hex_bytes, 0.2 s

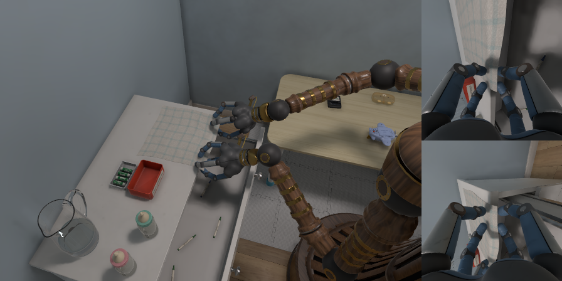R 9 1013 858, -81 53 24, 16 60 -78, 43, tips 0 -31 178, 31 0 179, 0 31 179, -30 0 179. L -50 1013 654, -81 53 24, 56 60 58, 38, tips 0 29 179, 30 0 179, 0 -29 179, -27 0 179. Camera 1209, -2 80 60, 100 2 0

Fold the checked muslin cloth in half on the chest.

80880F7EF800800800D0E80081F8007E48008008007E48008228008018008037F6800800800D948007DA8007DD80080180082980182A800801
